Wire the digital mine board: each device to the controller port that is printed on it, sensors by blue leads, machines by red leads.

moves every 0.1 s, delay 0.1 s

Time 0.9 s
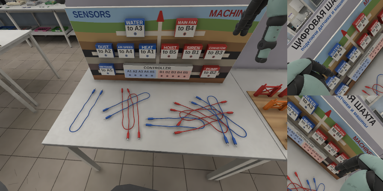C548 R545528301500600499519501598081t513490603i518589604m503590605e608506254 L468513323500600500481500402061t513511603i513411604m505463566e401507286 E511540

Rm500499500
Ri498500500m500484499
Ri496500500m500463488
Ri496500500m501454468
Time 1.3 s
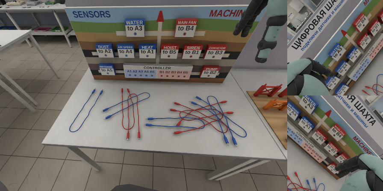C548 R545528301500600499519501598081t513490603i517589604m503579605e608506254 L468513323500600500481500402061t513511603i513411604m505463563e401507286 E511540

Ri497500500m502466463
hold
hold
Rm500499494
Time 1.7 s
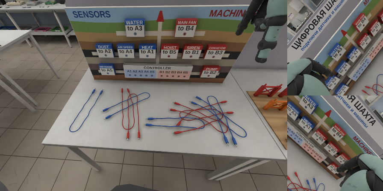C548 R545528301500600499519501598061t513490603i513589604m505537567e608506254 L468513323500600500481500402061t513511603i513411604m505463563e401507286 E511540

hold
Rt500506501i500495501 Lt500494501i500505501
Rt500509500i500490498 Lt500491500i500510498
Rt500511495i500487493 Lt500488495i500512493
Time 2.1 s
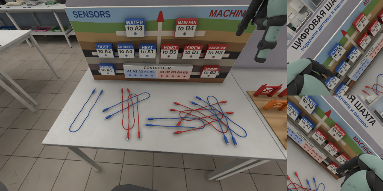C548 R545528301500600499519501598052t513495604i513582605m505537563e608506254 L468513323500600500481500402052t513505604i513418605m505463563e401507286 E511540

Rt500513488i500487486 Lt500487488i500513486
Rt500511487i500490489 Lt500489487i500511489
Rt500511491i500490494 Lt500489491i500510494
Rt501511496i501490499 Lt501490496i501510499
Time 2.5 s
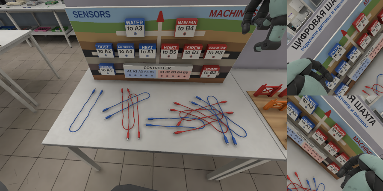C548 R545528301500600499519501598031t513509593i513568592m505537563e608506254 L468513323500600500481500402031t513491593i513432592m505463563e401507286 E511540

Rt501510499i502488500 Lt501490499i501512500
Rt501511500i501492500 Lt501489500i501508500
Ri501495500 Li501505500
Ri500497500 Li501503500
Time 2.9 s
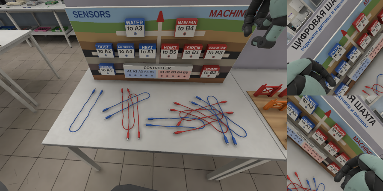C548 R545528301500600499519501598011t514523591i515555592m505536563e608506254 L468513323500600500481500402011t514477591i515444592m505463563e401507286 E511540

Rt500500499i500496499m500500499 Lt500500499i501504498
Rt500507496i502486494m500500498 Lt500494496i502514494m500500498
Rt501500500i500499500m501500500 Lt501500500i499500501m501500500
Rt501505498i501497498m501500500 Lt501495498i501504499m500500499
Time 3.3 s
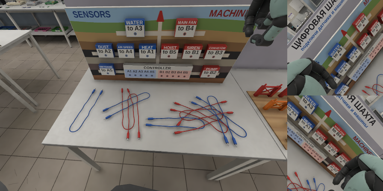C548 R545528301500600499519501598002t514527589i516547589m505536561e608506254 L468513323500600500481500402003t514473589i516453589m505463562e401507286 E511540

Rt500498502i499507503m500500501 Lt500502502i499494503m500500501
Rt500498501
hold
hold
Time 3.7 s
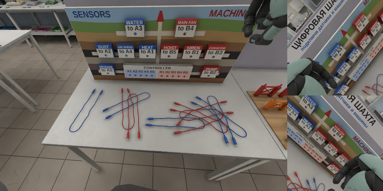C548 R545528301500600499519501598006t515526590i515553592m505536562e608506254 L468513323500600500481500402006t515474590i515448592m505463562e401507286 E511540

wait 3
R500498497 L500498498
R500497497 L500497497
hold
hold
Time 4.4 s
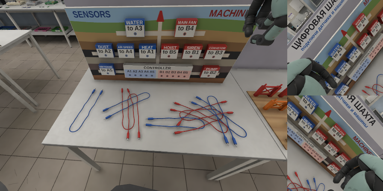C548 R545528300500600499519501598007t515525590i515554592m505536562e608506253 L468512323500600500481500402007t515475591i515447592m505463562e401507285 E511540

hold
R500500499 L500500500
R500506500e500503498 L501506501e499503498
R501514501e501509498 L501515501e499508496
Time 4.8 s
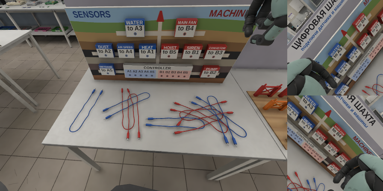C548 R545528301500600500519501598007t515525590i515554592m505536562e608506253 L468513323500600500481500402007t515475591i515447592m505463562e401507286 E511540

R501521501e502516500 L500521500e498515498
R500524501499500500500e502519502 L500523500499500500500e498518500
R500522499e502520503 L500522499e498519501
R500517497e502519502 L500517497e499518501
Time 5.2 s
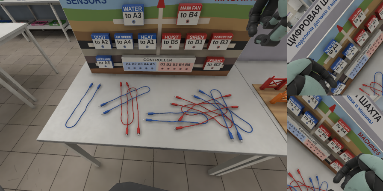C550 R544529296500600498519502598007t515525590i515554592m505536562e608501248 L468513319500600499482499402007t515475591i515447592m505463562e399502279 E511540

R499508495501500500500e500516501 L499508495501500500500e501516501
R499500494e499507499 L499499494e502508500
R500497496501500500500 L500496495501500500500e501500499
hold
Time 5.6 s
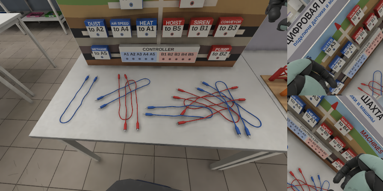C553 R543523290500600499519501598007t515525590i515554592m505536562e607499243 L466507312500600500482500402007t515475591i515447592m505463562e398500273 E511540

hold
R500500500
hold
L501500502
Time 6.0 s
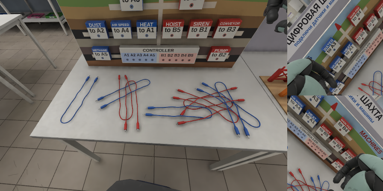C552 R543524291500600500519500598007t515525590i515554592m505536562e608499244 L466508313500600500482500402007t515475591i515447592m505463562e398500274 E511540

L502501504501501499500
L503503506502502498500
L504506510503502497500
L506508515503503496500
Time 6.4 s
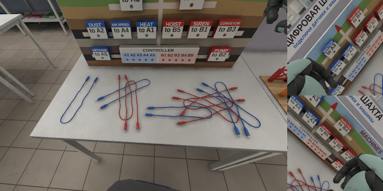C552 R543524291500600500519500598007t515525590i515554592m505536562e607499244 L467510316502600502480502402007t515475591i515447592m505463562e398501275 E511540

L506509519504504496500e499515513
L507510522506504495500e497519514
L507511524508505494500e496521514
L506511526510506494500e494523513
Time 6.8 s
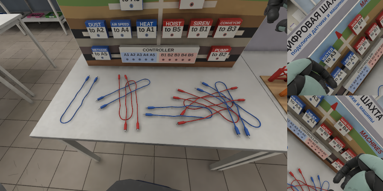C552 R543524291500600500519500598007t515525590i515554592m505536562e607499243 L471515327511599511474513404007t515475591i515447592m505463562e396509281 E511540

L505512528512506494500e493526512
L503512530515506494500e492528510
L500511531517507494500e490530507
L497509531519507495500e490532506
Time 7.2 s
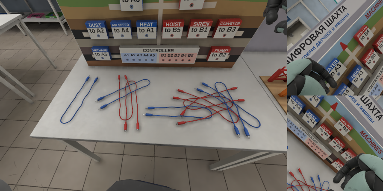C552 R543524291500600500519500598007t515525590i515554592m505536562e608499244 L473520340520594527467532411007t515475591i515447592m505463562e394518285 E511540

L494508529522506497500e488536504
L490507526524506499500e486536500
Re501501501 L486506522526506501500e485536495
L483504517528505504500e485534491
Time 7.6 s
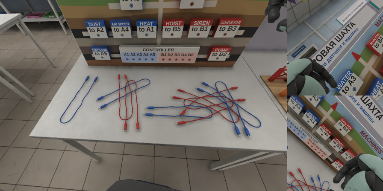C552 R543524291500600500519500598007t515525590i515554592m505536562e608499243 L468523354527577558459564435007t515475591i515447592m505463562e387536284 E511540

L480503512530505507500e484532487
L478503506531504510500e484532484
L478505500531504513500e484531481
L481507494529505513500
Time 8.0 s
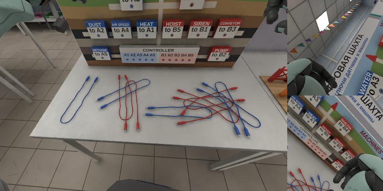C552 R543524291500600500519500598007t515525590i515554592m505536562e608499244 L460524359524551583447578467007t514475591i515447592m505463562e381547279 E511540

L484512489524507511500
L487519485517510507500
L489526482509514503500
L489531479502517500500
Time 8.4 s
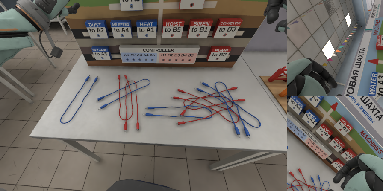C552 R543524291500600500519500598007t515525590i515554592m505536562e608499244 L453531354530526592434575500007t515475591i515447592m505463562e374557268 E511540

L489534475497518498500e490508473
L488534472493519498500e492508475
L488535470491519499500e492503475
L487533468490518500500e493501476
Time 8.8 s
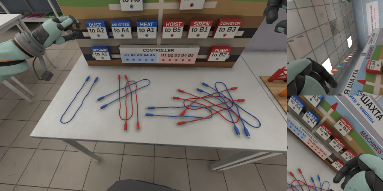C552 R543524291500600500519500598007t515525590i515554592m505536562e608499244 L448548341557530577438577516007t515475591i515447592m505463562e368561252 E511540

L487530468489516501500e495500479
L487527469488515501500e496497482
L488522470488513501500e497495485
L489519473489511502500e497494486
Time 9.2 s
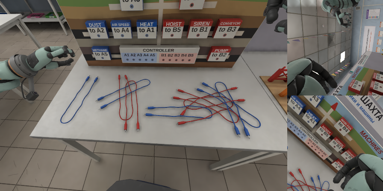C552 R543524291500600500519500598007t515525590i515554592m505536562e608499244 L443560328570541559440578517007t515475591i515447592m505463562e367561244 E511540

L491515477491509501500e498495489
L492510482492508501500e499496494
L494507486493506501500
L497504491496503501500
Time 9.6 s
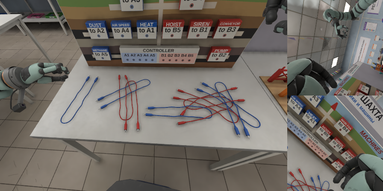C552 R543524291500600500519500598007t515525590i515554592m505536562e608499244 L439567319575549543440579515007t515475591i515447592m505463562e365559238 E511540

hold
L500499498499501500500
hold
hold
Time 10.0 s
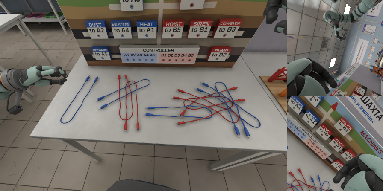C552 R543524291500600500519500598007t515525590i515554592m505536562e608499244 L438568317576551540440579514007t515475591i515447592m505463562e365559237 E511540

hold
hold
hold
L502498499
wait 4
R501501499499501502500
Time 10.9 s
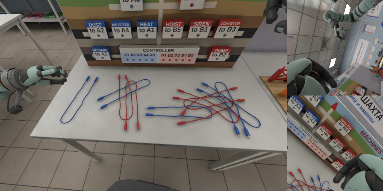C552 R543524291500600500519500598007t515525590i515554592m505536562e608499244 L439568317576551540440579514007t515475591i515447592m505463562e365559238 E511540

R500504499497502505500
R499508500495503508500
R499511500493505511500
R498514500491507514500
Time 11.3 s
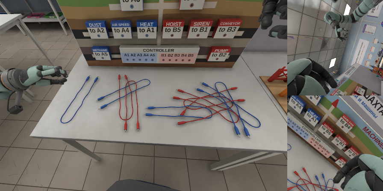C552 R543527291493600495521506598007t515525590i515554592m505536562e609501245 L439568317576551540440579514007t515475591i515447592m505463562e365559238 E511540

R498516500489509516500e509521511
R498518499487512519500e510525511
R498518498485514521500e512528509
R498518498482516523500e514530506
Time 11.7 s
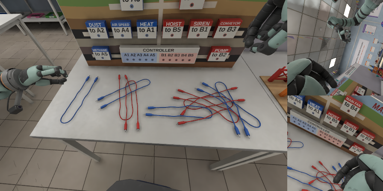C552 R541534291467593482531529591007t515525590i515554592m505536562e613510249 L439568317576551540440579514007t515475591i515447592m505463562e365558238 E511540

R499518498479519524500e514532504 L501498498
R501518498476522524500e515536502
R503517498474524525500e516539498
R506515498471526525500e516540492
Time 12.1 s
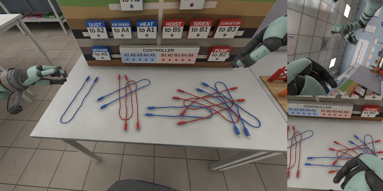C552 R538542290430566471537567565007t515525590i515554592m505536562e620524251 L439568317576551540440579514007t515475591i515447592m505463562e365559237 E511540

R509514498468528524500e515538488
R511513499465529523500e514539485
R515512499463530523500e512537481
R519512500460530522500e512534475
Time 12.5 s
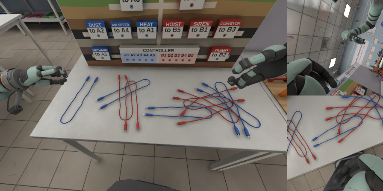C552 R541547291403522487521597510007t515525590i515554592m505536562e627542245 L439568317576551540440579514007t515475591i515447592m505463562e365559237 E511540

R521512501458529521500e510531473
R524512501457529520500e509528469
R527512500456528520500e507523466
R528512498455526520500e505519465
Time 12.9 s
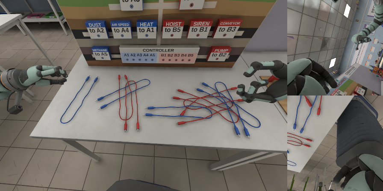C552 R550551293405495529480583448007t515525590i515554592m505536562e632555232 L439568317576551540440579514007t515475591i515447592m505463562e365558237 E511540

R528512497455524519500e504514464
R528512497456522519500e502510467
R529511497458520519500e501505467
R528511495459518519500e500501468
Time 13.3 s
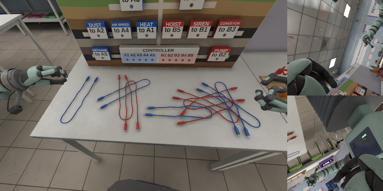C552 R563557294424502565437523426007t515525590i515554592m505536562e634561215 L439568317576551540440579514007t515475591i515447592m505463562e365558238 E511540

R526510494461517518500e499498471
R525509494464515518500
R523508494468514518500
R520506495471512516500
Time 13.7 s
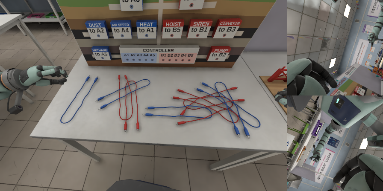C552 R576563292440527575422463450007t515525590i515554592m505536562e633560202 L439568317576551540440579514007t515475591i515447592m505463562e365558238 E511540

R518505495474510515500
R515505495477509514500
R513503496481508512500
R511502496484507510500e499491491
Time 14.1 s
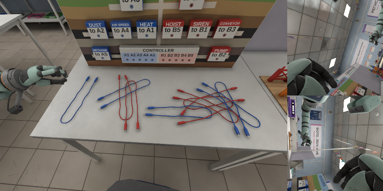C552 R585566290444543570429431485007t515525590i515554592m505536562e632557193 L439568317576551540440579514007t515475591i515447592m505463562e365558238 E511540

R508502497488505508500e500492493
R505501498492504506500e498494497
R503499498495502503500e499497496
R502499498498501501500
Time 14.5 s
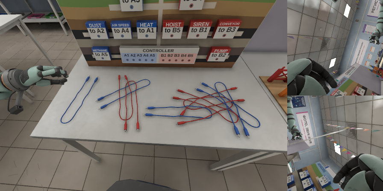C552 R589568289443550566439421507007t515525590i515554592m505536562e631554190 L439568317576551540440579514007t515475591i515447592m505463562e365559238 E511540

hold
R499498499500500500500
hold
hold
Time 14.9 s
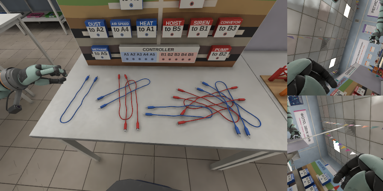C552 R589567289444551565439421508007t515525590i515554592m505536562e631553189 L438567317576551540440579514007t515475591i515447592m505463562e365558237 E511540

hold
B502500501
B512499508
B527497518
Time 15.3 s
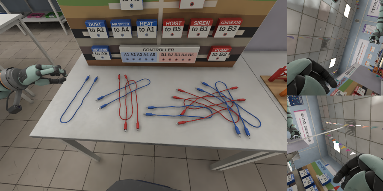C552 R589567289444550565439421508007t515525590i515554592m505536562e631553189 L439567317576551540440579514007t515475591i515447592m505463562e365558238 E511540

B539496525
B543496527
B538496524
B526497516
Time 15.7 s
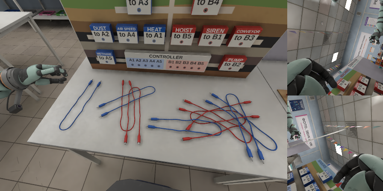C553 R589568289443551565439421509007t515525590i515554592m505536562e631553187 L438568316576551540440579514007t515475591i515447592m505463562e364558235 E511540

hold
hold
hold
hold
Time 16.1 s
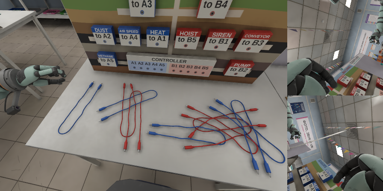C552 R589567288444550566439421508007t515525590i515554592m505536562e632554190 L438567316576550541440579515007t515475591i515447592m505463562e365558238 E511540

R502502506
hold
hold
L499497496
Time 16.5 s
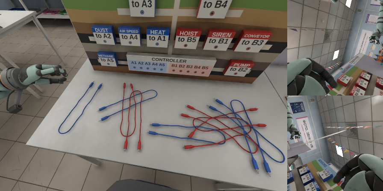C553 R589567289443551565439421508007t515525590i515554592m505536562e631553188 L438567317576551540440579514007t515475591i515447592m505463562e365558237 E511540

hold
hold
E496500
E481502
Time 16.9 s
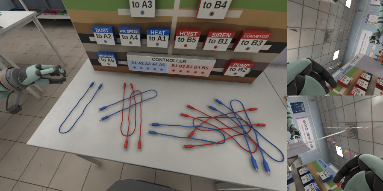C552 R589567289443551565439421508007t515525590i515554592m505536562e632553190 L438567317576551541440579514007t515475591i515447592m505463562e365558237 E511540

E463503
E454504
E464503
hold
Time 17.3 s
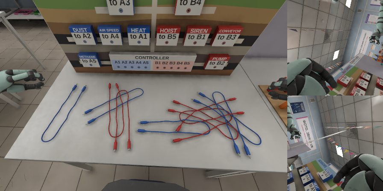C553 R579567301435551556438421499007t515525590i515554592m505536562e635553208 L426567307570551551439579505007t515475591i515447592m505463562e365558218 E503541

hold
hold
hold
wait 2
L509505511500497507500
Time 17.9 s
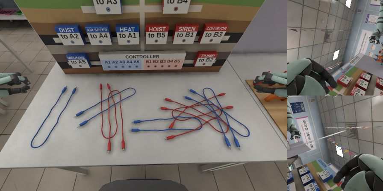C554 R576567305432551553438421497007t515525590i515554592m505536562e636553214 L423567304567551554438579503007t515475591i515447592m505463562e365558212 E500541

L519512524499493514500
L524514529498491517500
L526515530498491518500
L524515528498491517500
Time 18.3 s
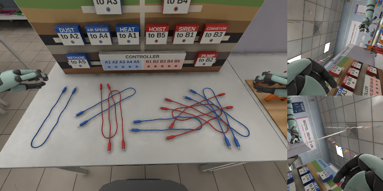C554 R576567305432551553438421497007t515525590i515554592m505536562e636553215 L429572313553562558426567496007t514475591i515447592m505463562e365550221 E500541

L518512523498492515500e506480532
L513510519498493512500e505492527
L512509518497494510500e505494527
L513509517497494510500e507493529
